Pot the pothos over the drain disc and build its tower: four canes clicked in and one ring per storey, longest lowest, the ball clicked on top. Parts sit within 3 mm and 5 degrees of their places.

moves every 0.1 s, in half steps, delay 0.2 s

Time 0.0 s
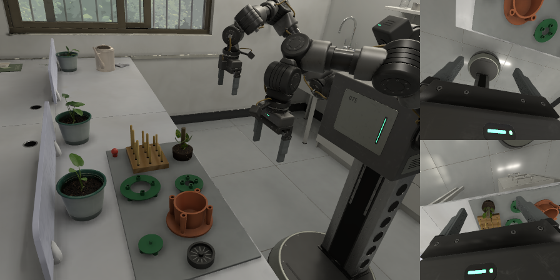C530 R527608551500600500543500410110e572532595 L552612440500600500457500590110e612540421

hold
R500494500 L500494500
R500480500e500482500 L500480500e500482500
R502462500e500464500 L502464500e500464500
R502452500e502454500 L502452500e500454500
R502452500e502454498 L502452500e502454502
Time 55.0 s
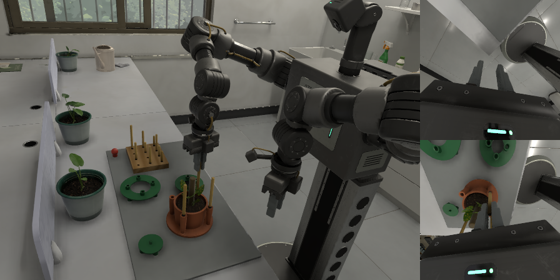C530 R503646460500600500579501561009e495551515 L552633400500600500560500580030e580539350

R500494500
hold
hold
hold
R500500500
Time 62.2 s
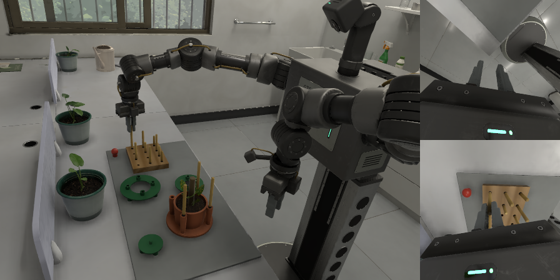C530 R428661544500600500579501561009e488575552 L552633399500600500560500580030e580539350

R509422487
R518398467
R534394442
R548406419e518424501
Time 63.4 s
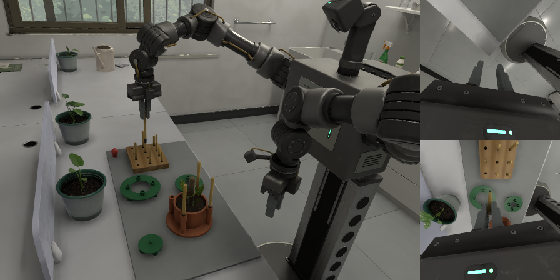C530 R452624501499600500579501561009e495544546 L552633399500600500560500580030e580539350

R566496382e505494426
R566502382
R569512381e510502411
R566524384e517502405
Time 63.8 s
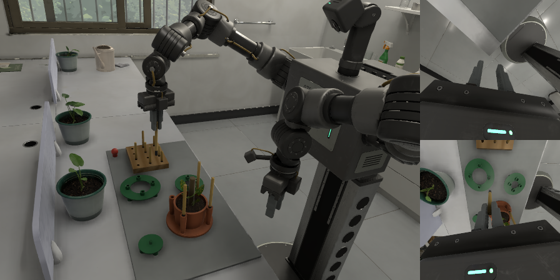C530 R466622477499600500579501561009e497539531 L552633399500600500560500580030e580539351

R562542394e512516411
R550556413e505532424
R532560446
R512552479
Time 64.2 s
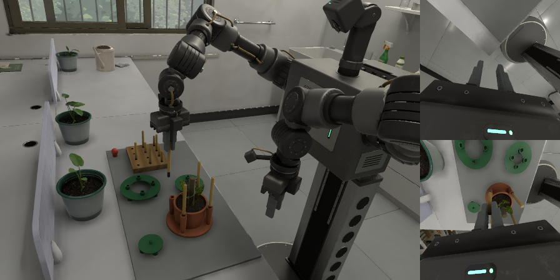C530 R480628453499600501579500561009e500541512 L552633399500600500560500580030e580539351

R500534496
R500520502
R500508502e494512502
R500504500e494512504
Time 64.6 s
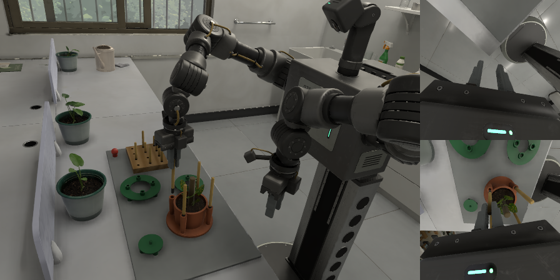C530 R483638448500600500579500561009e499548505 L552633399500600500560500580030e580539350

Re498506500
hold
hold
hold
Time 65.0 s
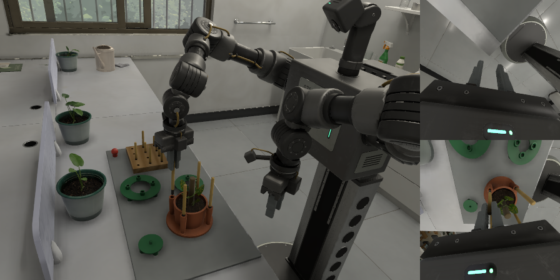C530 R483639448500600500579500561009e498550506 L552633399500600500560500580030e580539350

hold
R500510500
R500522502
R500532502
R500536500
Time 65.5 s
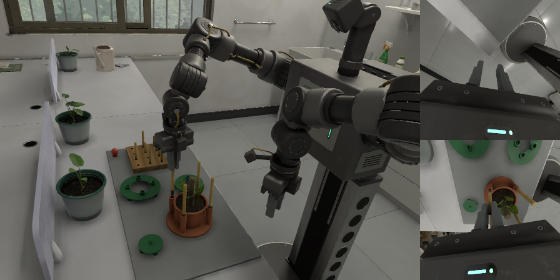C530 R483640448500600500579500561009e498550506 L552633399500600500560500580030e580539350

R500534500
R500528500
R500520500
R500518502
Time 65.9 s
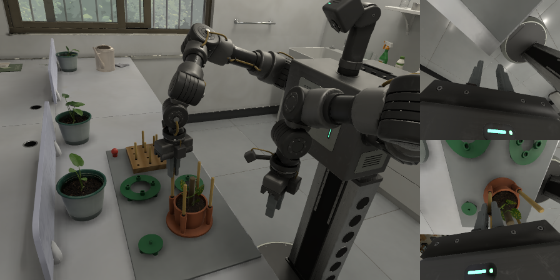C530 R482646448499600500579500561009e496554505 L552633399500600500560500580030e580539350

R500510502
R500500502
R500496502
hold
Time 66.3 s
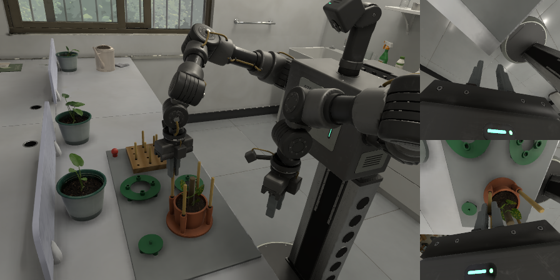C530 R482646448499600500579501561009e496554505 L552633399500600500560500580030e580539350

hold
hold
hold
R502500500
R502502500500500500513
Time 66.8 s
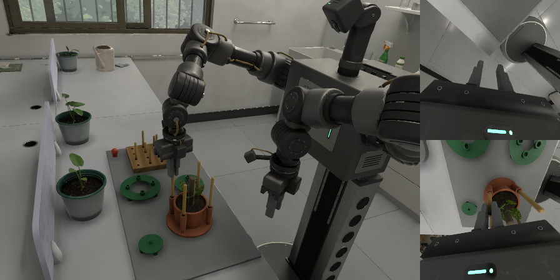C530 R482646449500600500579500561009e496554505 L552633399500600500560500580030e580539350

R500504500
hold
R500502500
hold
hold
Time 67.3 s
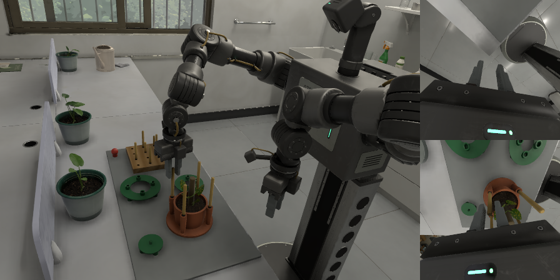C530 R482646449500600500579500561022e496555505 L552633399500600500560500580030e580539350

R502480500
R500462502
R498446504500498500500
R495448512500498500534
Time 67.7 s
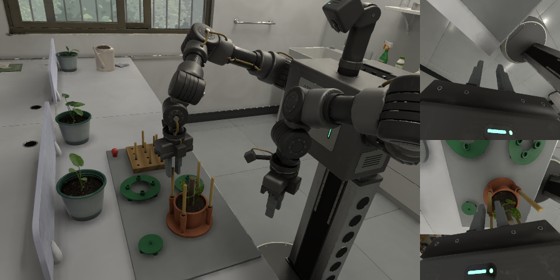C530 R483644448500600500579500561022e497554505 L552633399500600500560500580030e580539350

R480476535500494500500e498478530
R461512563500488500500e486494549
R448544587500480498500
R443560596500474498500
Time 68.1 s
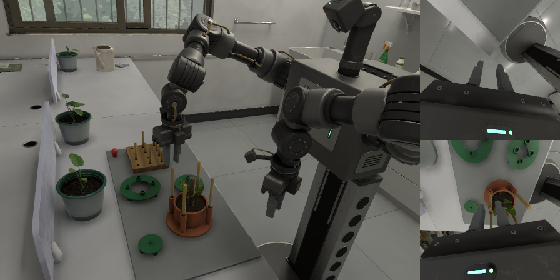C530 R480637453499600500577500564031e497548509 L552633399500600500560500580030e580539350

R441570598500470500500
R443574594500468502500
R445580590500468502500e475562564
R448582587500470500500e478574563
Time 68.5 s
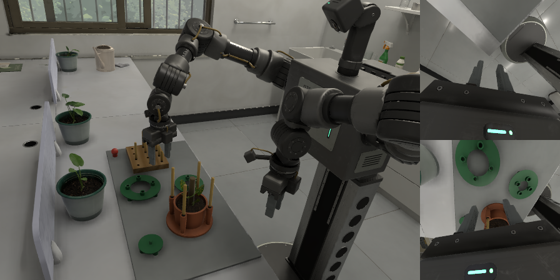C530 R468649473500600500564500577056e492553523 L552633399500600500560500580030e580539350

R454588577500474500500e482576551
R461590565500478500500e487576537
R477574538500486502500e493562520
R491552515500494502500
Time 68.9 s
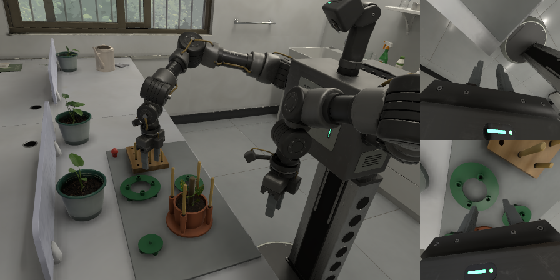C530 R457667490500600500546500589056e488567535 L552633399500600500560500580030e580539350

R500530502
R500518500
R500508500
hold
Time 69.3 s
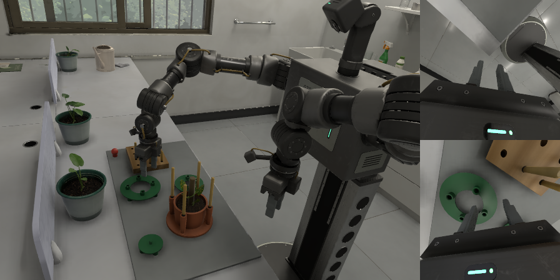C530 R455677494500600500542500591056e487577537 L552633399500600500560500580030e580539350

hold
hold
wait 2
R500518498
R498534498
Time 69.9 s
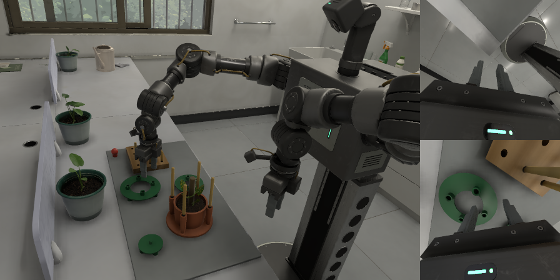C530 R455678494500600500542500591056e487577537 L552633399500600500560500580030e580539350

R500544498
R500542500
R500532500
R500520500
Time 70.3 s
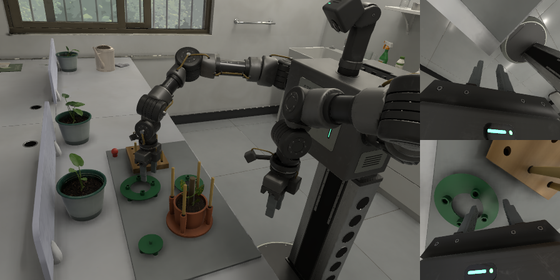C530 R455684493500600500542500591056e486582536 L552633399500600500560500580030e580539350

hold
hold
hold
hold
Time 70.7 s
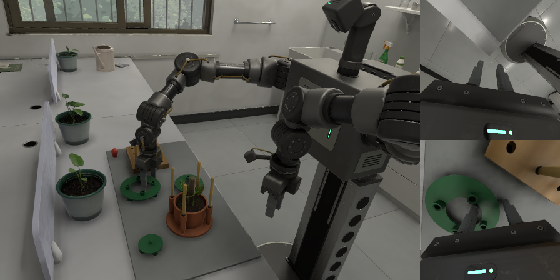C530 R455689493500600500542500591056e486585535 L552633399500600500560500580030e580539350

R500500500500500500476
hold
R500500500
hold
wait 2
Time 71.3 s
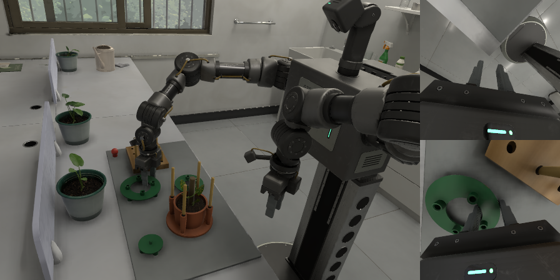C530 R455689493500600500542500591038e486585535 L552633399500600500560500580030e580539350

R500500500500500500493
R500500500500500500504
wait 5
R500480500
R500456500
R502420496500498500500
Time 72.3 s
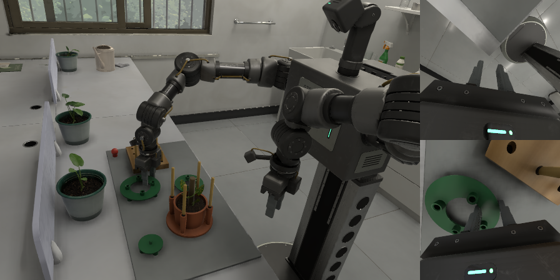C530 R455689493500600500542500591038e486585534 L552633399500600500560500580030e580539350

R508394495
R515374489500496500500e509410517
R523372484500494500500
R532372476500494500500
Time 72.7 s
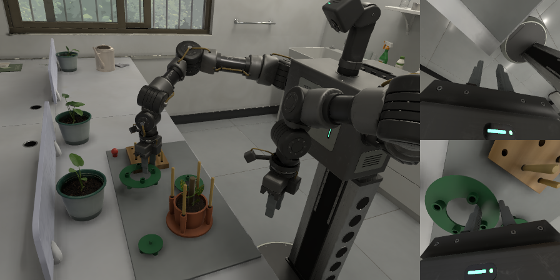C530 R456671492500600500541500591038e487575537 L552633399500600500560500580030e580539350

R542380467500494498500
R557388456500494498500
R570400447500494498500e526420476
R583416438500492500500e529422462
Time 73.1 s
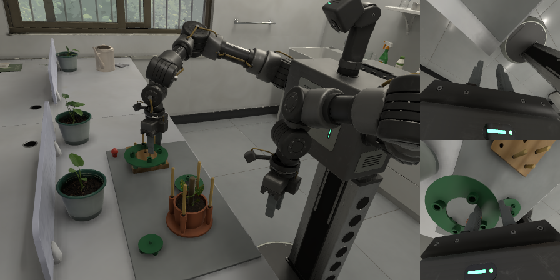C530 R463645487499600500537501593038e490558539 L552633399500600500560500580030e580539350

R591434430500492500500e525440456
R598458425500494498500e520464447
R602476423500496498500e516478439
R598498425500496498500e511494435
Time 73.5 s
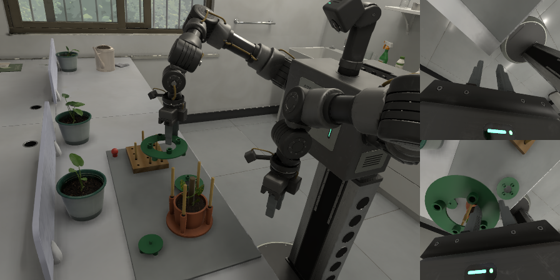C530 R481629474499600500532501595038e495543533 L552633399500600500560500580030e580539350

R587516432e509504434
R559530454498498498500
R530532478498498500500
R508526495
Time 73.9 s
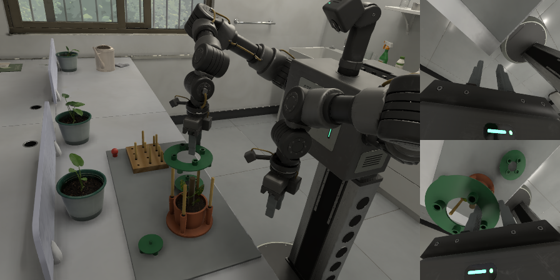C530 R500630459500600500530500595038e498541519 L552633399500600500560500580030e580539351

R502518500
R500508500
hold
R500500500
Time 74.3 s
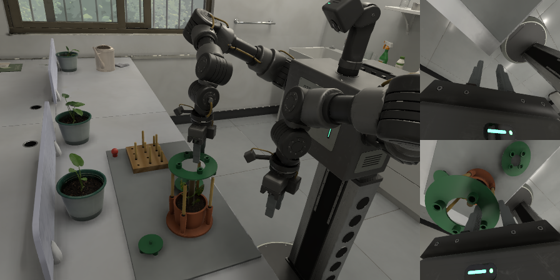C530 R502634457500600499530501596038e497544516 L552633399500600500560500580030e580539350

hold
hold
hold
hold
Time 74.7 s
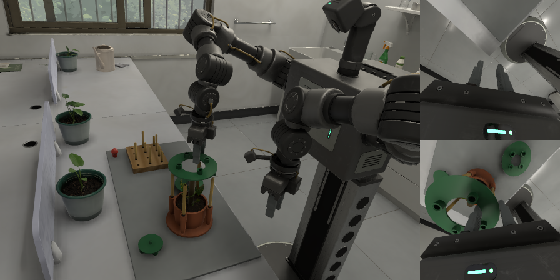C530 R502635457500600500530501596038e497544516 L552633399500600500560500580030e580539350

R502510500
R502520500
R502526500
R500524500500498500500
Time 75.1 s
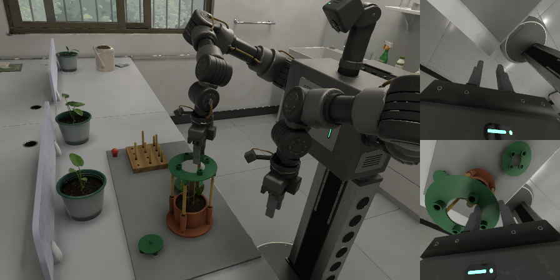C530 R502636457500600500530500596038e497545515 L552633399500600500560500580030e580539350

R500520500
R500514500
hold
hold
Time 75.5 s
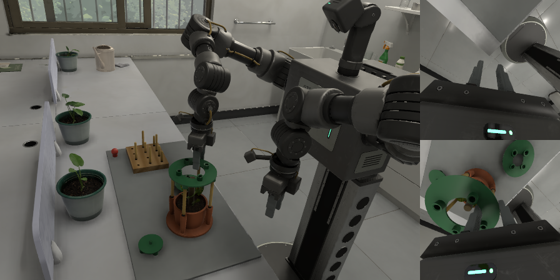C530 R502641457500600500529500596038e496548514 L552633399500600500560500580030e580539350

hold
R500504500500500500516
hold
hold
hold
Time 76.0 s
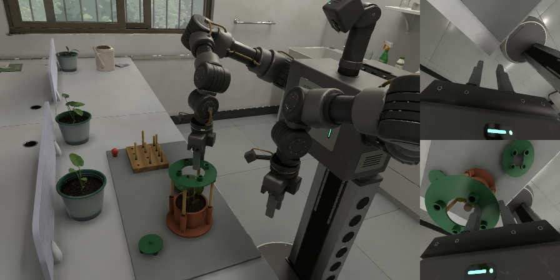C530 R502641457500600500529500596039e496549514 L552633399500600500560500580030e580539350

R500498500
hold
hold
hold
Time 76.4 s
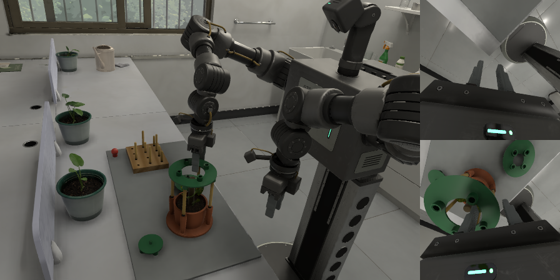C530 R502641457500600500529500596054e495549514 L552633399500600500560500580030e580539350

R500480500
R500460500
R498446504
R491446511500500500493
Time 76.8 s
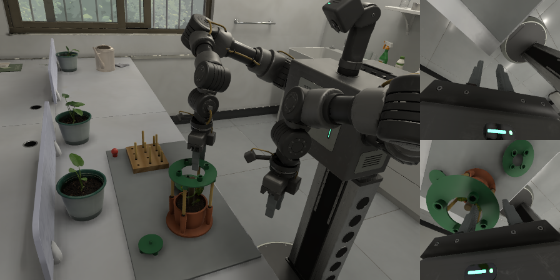C530 R502639457500600500529500596054e496548514 L552633399500600500560500580030e580539350

R469468538
R445496566500500498493e489496565
R428520589500500498493e484510581
R421530597
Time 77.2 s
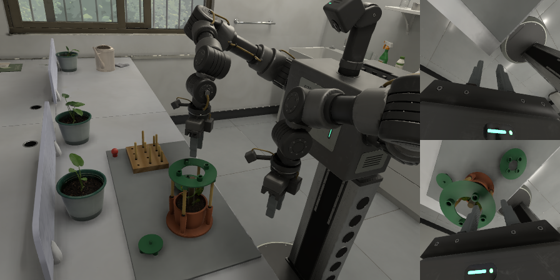C530 R498630462500600500529500596047e497542520 L552633399500600500560500580030e580539350

R419536603
R419538601
R419540599502500502493
R419542599e497526564
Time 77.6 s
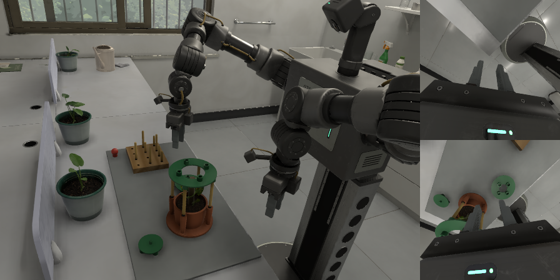C530 R481637483501600499529500596040e494546537 L552633399500600500560500580030e580539350

R419546599500500502493e498528556
R421546597e498530550
R428548589e497536542
R436550578e494550534
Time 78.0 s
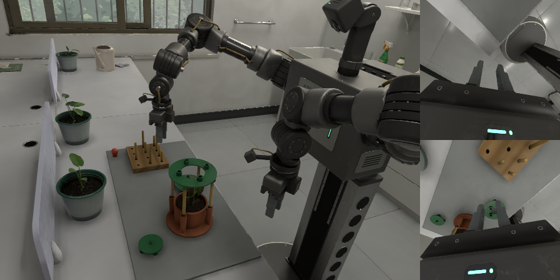C530 R464646503500600500529500596026e493553552 L552633399500600500560500580030e580539350

R456548553e492548522
R478540527
R491528507
R498518500
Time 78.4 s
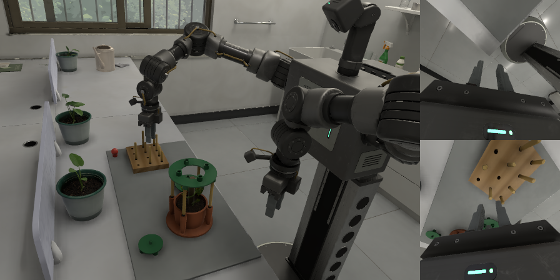C530 R453656517500600499529500596026e492562559 L552633400500600500560500580030e580539350

R500508498
hold
hold
R502510500
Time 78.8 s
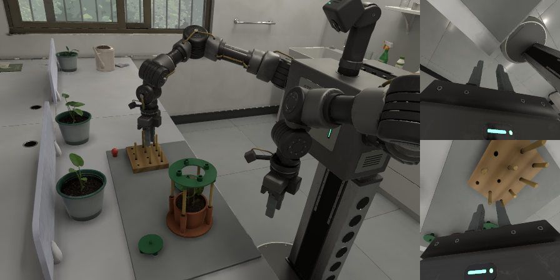C530 R452659518500600500529500596026e491565559 L552633399500600500560500580030e580539350

R502520500
R500534498e494530498
R500542498500502500500e492542495
R500540500e494538498
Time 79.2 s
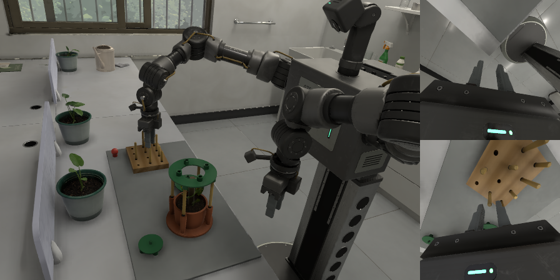C530 R452662518500600500529500596026e491566559 L552633399500600500560500580030e580539350

R500530502
R500516500500500500500
hold
hold
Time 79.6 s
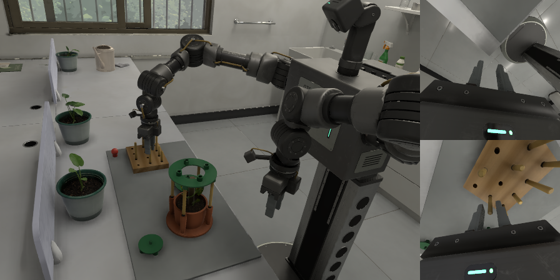C530 R452670518500600500529500596026e490573558 L552633399500600500560500580030e580539350

R500498500500500500474
hold
hold
hold
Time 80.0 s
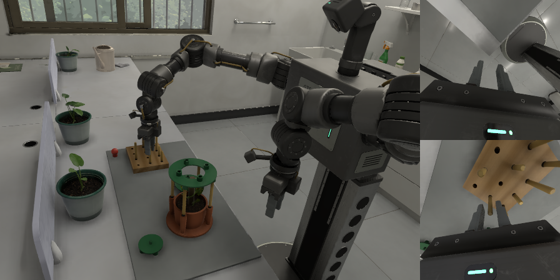C530 R452670518500600500529500596026e489573558 L552633399500600500560500580030e580539350

hold
hold
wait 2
R500482500
R502460498
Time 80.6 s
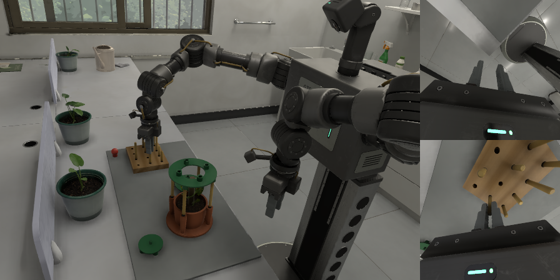C530 R452670518500600500529500596009e489573558 L552633399500600500560500580030e580539350

R509428485
R520406469
R534398448
R545406429e509430465
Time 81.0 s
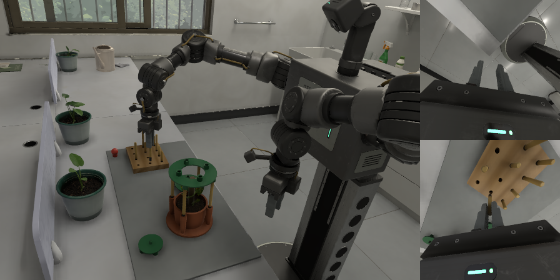C530 R453659516500600500530500596009e490569559 L552633399500600500560500580030e580539350

R550414415e510424449
R552422413e512430443
R557428410e516432437
R559430406e517440431
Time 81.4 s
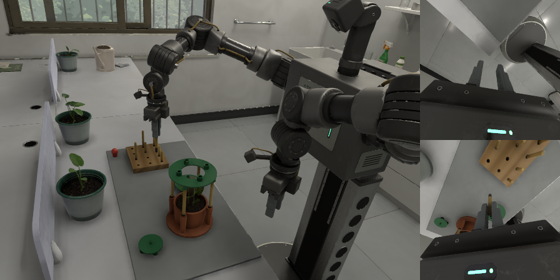C530 R462640501500600500529500596009e492555553 L552633399500600500560500580030e580539351

R559434404e519444427
R559438402e528442422
R559442400e530448420
R561444400e530460420
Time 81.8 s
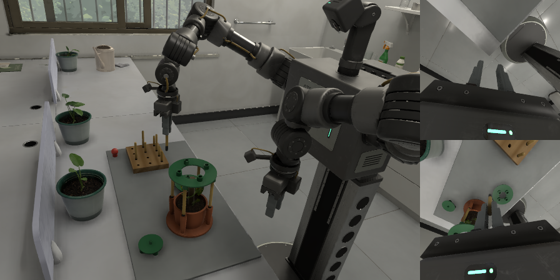C530 R475626481500600500530500596009e496542539 L552633399500600500560500580030e580538351

R563448398e532466416
R563452398e544460413
R563456396e551464409
R563462396e549476409
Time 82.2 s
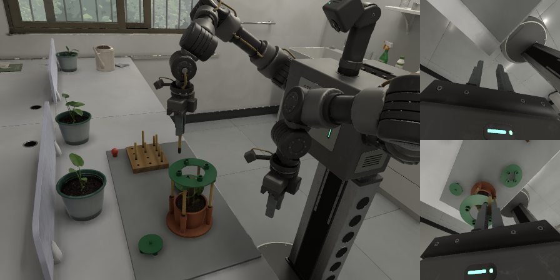C530 R488615460500600500530500596009e502532521 L552633399500600500560500580030e580539351

R561476402e542492415
R552492413e536502422
R534514444
R514528475
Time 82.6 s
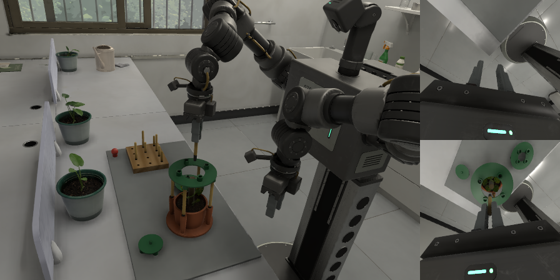C530 R501608439500600500529500596009e513527502 L552633399500600500560500580030e580538351

R502528494
R500518502
R500508502
hold
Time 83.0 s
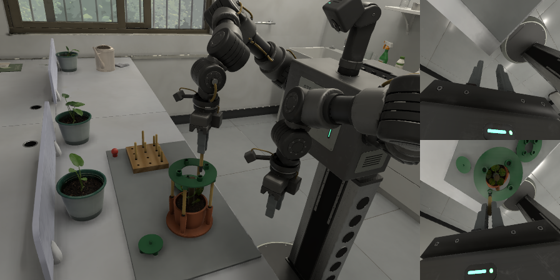C530 R504613434500600500530500596009e514530495 L552633399500600500560500580030e580539350

hold
R500500500
hold
hold
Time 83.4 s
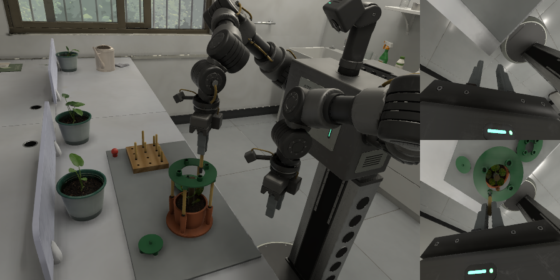C530 R504613433500600500529500596009e514530495 L552633399500600500560500580030e580539350

R500510500
R500522500
R500532502
R500534502
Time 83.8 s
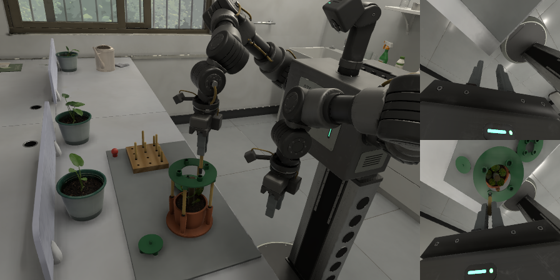C530 R504615434500600500529500596009e513531495 L552633399500600500560500580030e580539350

R500532500
R500526500
R502522500
R500520500
